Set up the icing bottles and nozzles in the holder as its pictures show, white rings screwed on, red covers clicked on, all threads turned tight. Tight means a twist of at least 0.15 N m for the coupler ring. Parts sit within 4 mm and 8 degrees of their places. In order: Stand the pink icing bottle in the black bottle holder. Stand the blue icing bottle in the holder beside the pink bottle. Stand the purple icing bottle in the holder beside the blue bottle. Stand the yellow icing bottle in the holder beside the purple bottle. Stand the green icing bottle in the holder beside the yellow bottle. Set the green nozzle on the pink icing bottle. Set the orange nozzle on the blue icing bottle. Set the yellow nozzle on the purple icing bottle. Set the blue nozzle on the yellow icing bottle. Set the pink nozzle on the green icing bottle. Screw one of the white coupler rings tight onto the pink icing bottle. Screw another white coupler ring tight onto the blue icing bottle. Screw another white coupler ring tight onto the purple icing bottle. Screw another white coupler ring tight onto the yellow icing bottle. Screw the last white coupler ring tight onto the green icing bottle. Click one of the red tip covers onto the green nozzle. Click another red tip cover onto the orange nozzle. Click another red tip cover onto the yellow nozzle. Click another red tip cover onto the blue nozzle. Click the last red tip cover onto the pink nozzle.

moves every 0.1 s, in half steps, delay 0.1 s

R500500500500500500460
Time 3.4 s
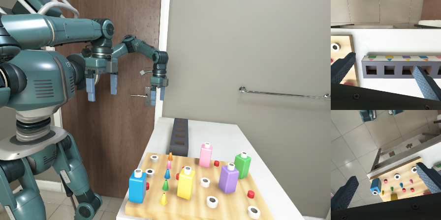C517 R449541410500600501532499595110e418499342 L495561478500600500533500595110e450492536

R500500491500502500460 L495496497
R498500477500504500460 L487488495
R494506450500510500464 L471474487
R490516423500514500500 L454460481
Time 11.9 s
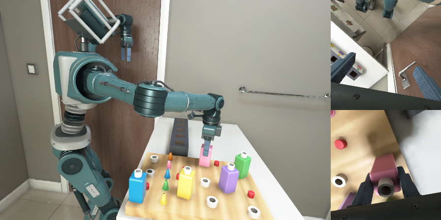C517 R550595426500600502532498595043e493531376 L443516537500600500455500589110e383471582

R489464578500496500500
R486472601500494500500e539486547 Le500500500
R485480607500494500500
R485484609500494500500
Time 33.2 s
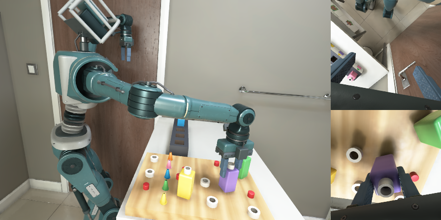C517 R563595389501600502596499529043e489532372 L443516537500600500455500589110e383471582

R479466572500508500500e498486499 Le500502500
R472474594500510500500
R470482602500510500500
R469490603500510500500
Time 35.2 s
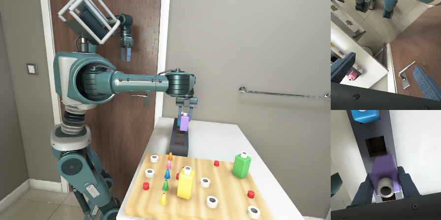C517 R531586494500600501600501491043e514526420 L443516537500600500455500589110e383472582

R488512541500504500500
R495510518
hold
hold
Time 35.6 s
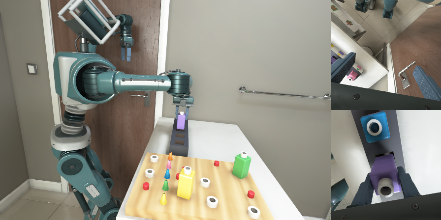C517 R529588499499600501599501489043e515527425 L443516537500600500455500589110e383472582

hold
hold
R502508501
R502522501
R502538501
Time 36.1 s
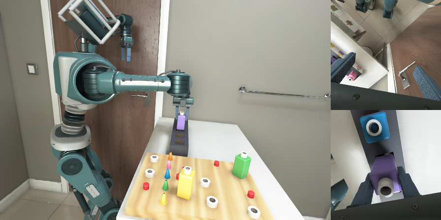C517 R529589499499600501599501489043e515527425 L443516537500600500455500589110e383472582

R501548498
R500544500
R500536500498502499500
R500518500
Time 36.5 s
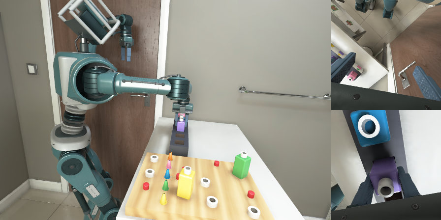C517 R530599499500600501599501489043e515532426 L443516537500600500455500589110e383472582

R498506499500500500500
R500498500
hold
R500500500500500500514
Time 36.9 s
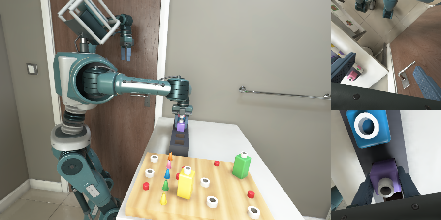C517 R530601499500600501599500489043e515533426 L443516537500600500455500589110e383472582

hold
hold
hold
R500496500
R500482500
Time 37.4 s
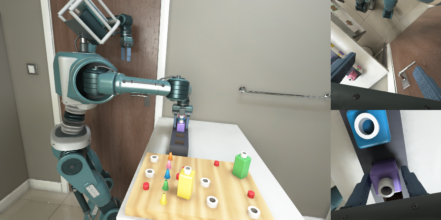C517 R530600499500600501599500489057e515533426 L443516537500600500455500589110e383472582

R501468494500498500500
R499460466500490500500
R497460431500482500500
R497466404500474500500e485476407
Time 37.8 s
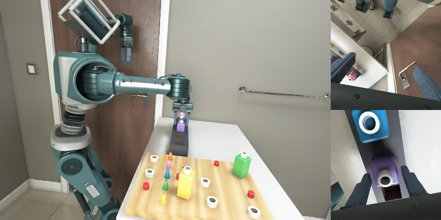C517 R530595497500600501600500492057e515530423 L443516538500600500455500589110e383472582

R495476392500468500500
R495484387498464499500
R495488387497464501503
R496488385499464502500
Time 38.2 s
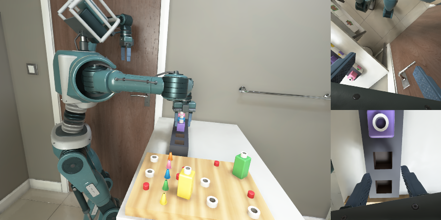C517 R529589475501600501599499514057e510527402 L442516537500600500455500589110e383471582

R496490385499464502500
R495490387497464501500
R495488387497464501500
R494488385499464502500
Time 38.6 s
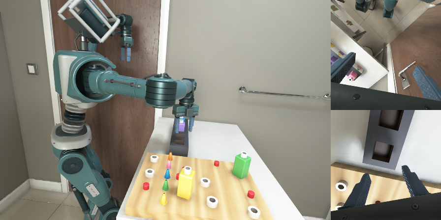C517 R528587448501600500591499542060e495528377 L443516537500600500455500589110e383471582

R494490385500464500500
R494490385500464500500
R495490387499464502500e422516446
R495490387499464502500e423516454
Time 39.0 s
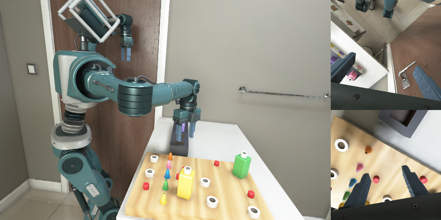C517 R527584424501600501577498564060e477530363 L443516537500600500455500589110e383471582

R495490387499464502500e424516463
R494490385498462499500e428512470
R493492386500462500500e432514474
R494496389499464502500e442514482
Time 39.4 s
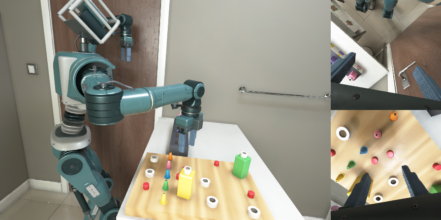C517 R526582400501600502557498582060e462533356 L443516537500600500455500589110e383472582

R495500396499468502500
R497508422500476500500
R498512452498486499500
R499510479498494499500
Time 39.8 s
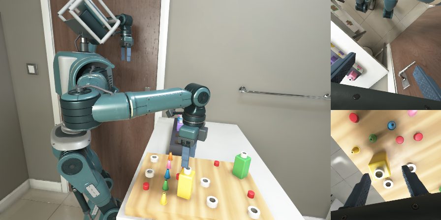C517 R525583382501600502540498591060e455535354 L443516537500600500455500589110e383472582

R501504494
hold
hold
R499512502
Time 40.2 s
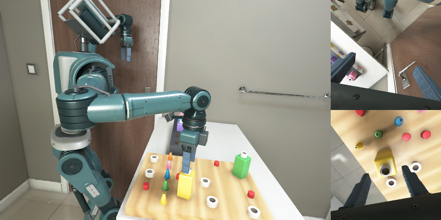C517 R525584379501600502538498593060e454535354 L443516537500600500455500589110e383472582

R498528504
R497548501499498502500
R500558500
R500550500e502504501
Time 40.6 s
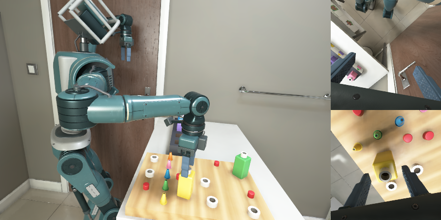C517 R525591379500600501537499593060e454534354 L442516537500600500455500589110e383472582

R500532500
R500514500
hold
hold
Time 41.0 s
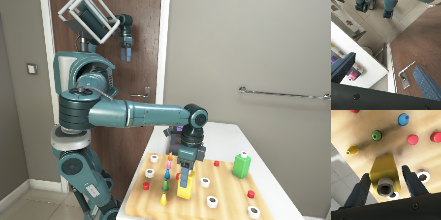C517 R525597379500600501537499593060e454535354 L443516537500600500455500589110e383472582

R500500500500500500478
hold
hold
hold
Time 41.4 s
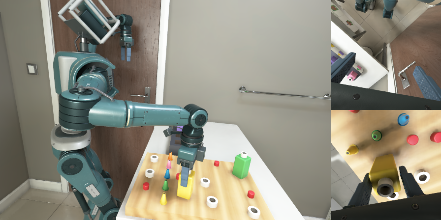C517 R525597379501600501537499593046e454535354 L443516537500600500455500589110e383472582

hold
hold
R501482503
R501464512
R502452544500496500500
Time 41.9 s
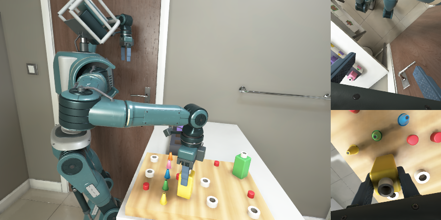C517 R525595380501600501537499593043e454535354 L443516537500600500455500589110e383472582

R503448578500492500500
R504460601500492500500
R505476613500492500500
R503490616500490500500
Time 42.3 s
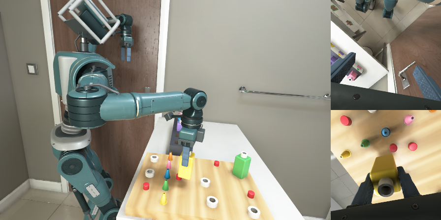C517 R526586393500600501533499594043e460533355 L443516537500600500455500589110e383472582

R505496617501490498500
R505498617503490499500
R505498617502492501500
R504498619500492500500e582484555
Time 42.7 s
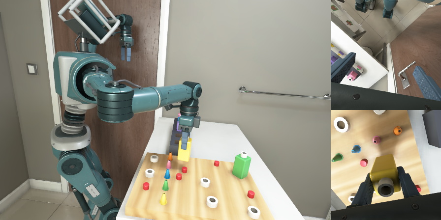C517 R526585418500600501527499596043e475531362 L443516537500600500455500589110e383472582

R503498616500490500500e580480563
R503496616501490498500e579480574
R503498616503490499500e575484581
R505498617500490500500
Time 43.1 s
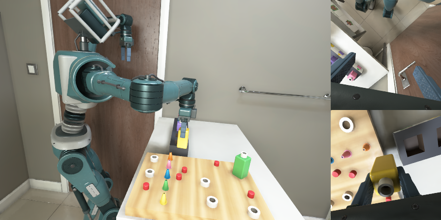C517 R527585446500600501520499598043e496527379 L443516537500600500455500589110e383471582

R503500616502492501500
R503504616503492499500
R503506607501492498500
R502512580500494500500
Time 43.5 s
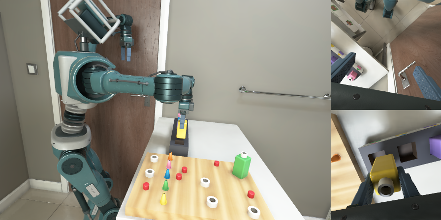C517 R527586470500600501513499599043e509526400 L443516537500600500455500589110e383471582

R502514548500496500500
R501510521
hold
hold
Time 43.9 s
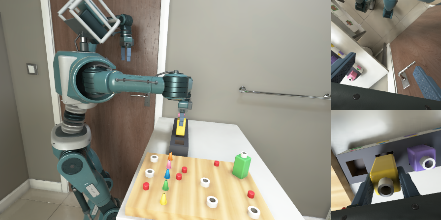C517 R527588479499600501511499599043e511527406 L443516537500600500455500589110e383471582

hold
R500510500
R498522499
R498538499e501506503
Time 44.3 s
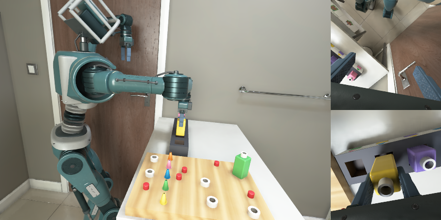C517 R527590479500600501511499599043e511528406 L443516537500600500455500589110e383471582

R498548499501500498500
R500544500
R500534500
R500518500
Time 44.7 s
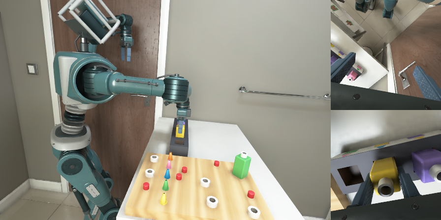C517 R527599479500600501511499599043e511530406 L443516537500600500455500589110e383472582

hold
R500500500
hold
R500500500500500500514
hold
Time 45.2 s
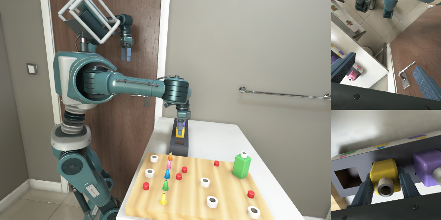C517 R527600479500600501511499599045e511531407 L443516537500600500455500589110e383472582

hold
hold
R500498500
R500482500
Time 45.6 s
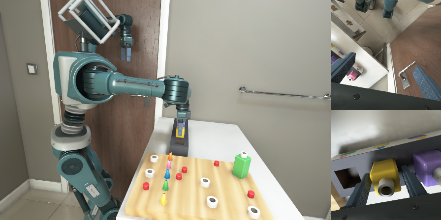C517 R527600479500600501511499599057e511531407 L443516537500600500455500589110e383472582

R501462498500502500500
R508434488500510500500
R518414478500518500500
R534416457500522500500
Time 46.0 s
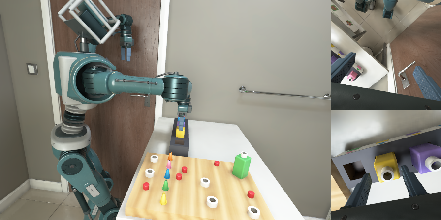C517 R529588477501600501517499598057e510526404 L443516537500600500455500589110e383472582

R551434436500526500503
R563462420499528502500
R570482412499528502500
R569500409500528500500e480500460
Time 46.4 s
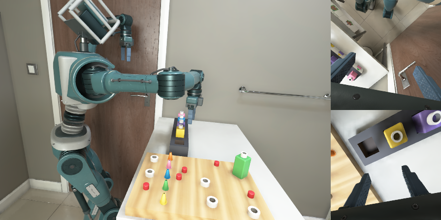C517 R539578464500600501534499594060e507524397 L442516537500600500455500589110e383472582

R570506408500528500500
R570510408498528499500
R569512409498528499500
R570510412500528500500
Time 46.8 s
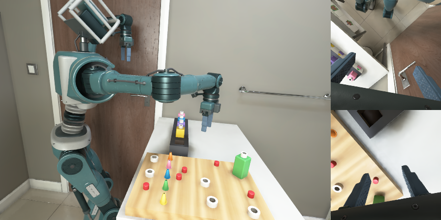C517 R556580443500600501555499584060e503525389 L443516537500600500455500589110e383471582

R571510410500528500500
R569510409498528499500
R568510411498528499500
R569510414501528498500
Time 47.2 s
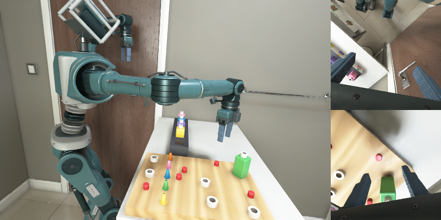C517 R571582424500600501571499571060e504527390 L443516537500600500455500589110e383471582

R565510421501526498500
R549508440498518499500
R533504461498510499500
R516500481
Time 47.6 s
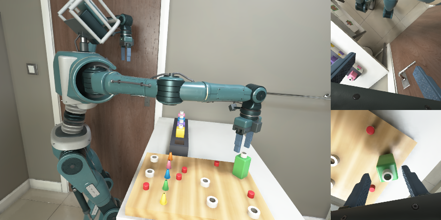C517 R582583410501600502580499560060e508528397 L443516537500600500455500589110e383471582

hold
hold
R502514501
R502530501
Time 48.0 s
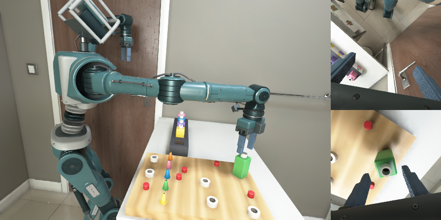C517 R583583409501600501580498560060e508528397 L442516537500600500455500589110e383471582

R502550501500502500500
R500560500
R500552500
R500534500
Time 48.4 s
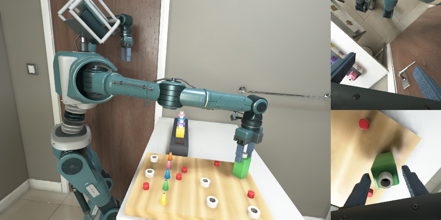C517 R583595409501600501581498559060e508533398 L443516537500600500455500589110e383471582

R499516502
hold
hold
R501500498498502499478
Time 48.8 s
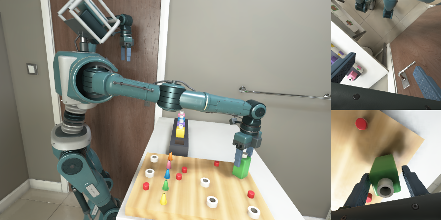C517 R583597410501600501581498559060e508534398 L443516537500600500455500589110e383471582

hold
R500500500500500500500
hold
hold
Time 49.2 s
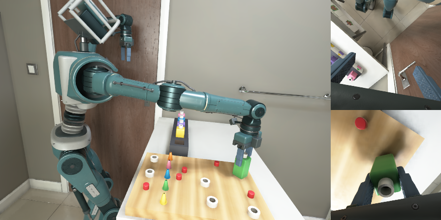C517 R583597409501600501581498558043e508534398 L443516537500600500455500589110e383471582

hold
R495484504
R487470511500496500500e491478482 Le498500499
R466462532500486500500
R441464553500476500500
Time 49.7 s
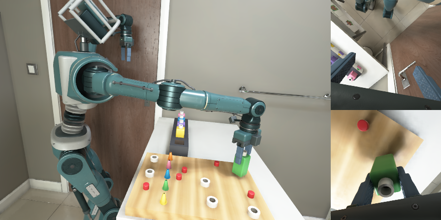C517 R581593411501600501580498560043e506530394 L443516537500600500455500589110e383471582

R423472566500468500500
R415480573502464501500
R413486577502462501500
R415488578502462501500
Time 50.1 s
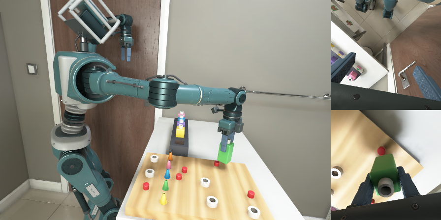C517 R565588425501600501563498577043e500528384 L443516537500600500455500589110e383471582

R415490578499462502500
R413490577499462502500e496492495
R412490579501462503500e503492504
R412492579502462501500e505492507
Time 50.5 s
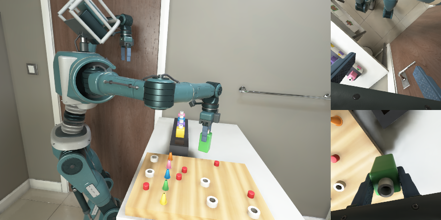C517 R546587441501600501540499592043e499527382 L443516537500600500455500589110e383471582

R415496578502464501500
R421502572500466500500
R440508555499474502500
R462512534501484503500
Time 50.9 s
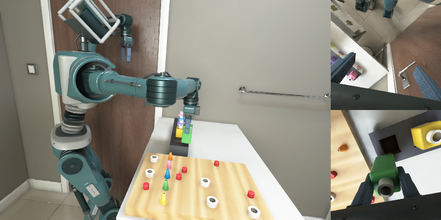C517 R529586456500600501515499599043e502527386 L443516537500600500455500589110e383471582

R482508518502492501500
hold
hold
R500500500
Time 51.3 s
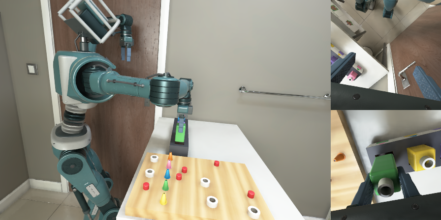C517 R525588459500600501510499599043e502527387 L443516537500600500455500589110e383471582

hold
R500510500
R499520502
R499536502498502499500
R500548500
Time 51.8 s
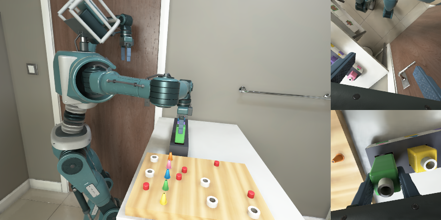C517 R525590460500600502510499599043e502528387 L443516537500600500455500589110e383471582

R500550500
R500538500501500498500
R500520500
R498506499
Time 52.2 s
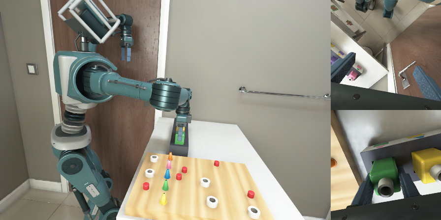C517 R525600460501600501511499599043e503532388 L443516537500600500455500589110e383471582

hold
hold
R500500500498500499514
hold
